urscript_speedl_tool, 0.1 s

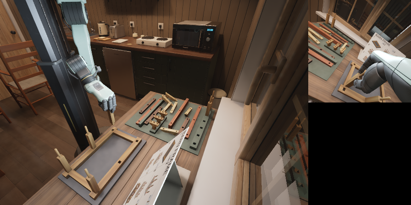R -237 459 598, 2 100 1, 84 -2 -54, 6, tips 19 36 148, 22 69 150, 8 54 76, -13 45 70. Base. Camera 594, -1 57 82, 100 2 0

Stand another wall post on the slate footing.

speedl(in_tool([-0.008, -0.012, 0.075, 0.00, 0.00, 0.00]), a=5)
rq_move(255)
set_thumb([0.000, 0.000, 0.000])
set_index([0.000, 0.000, 0.000])
set_middle([0.000, 0.000, 0.000])
set_ring([0.000, 0.000, 0.000])
set_base([0.000, 0.000, 0.00])
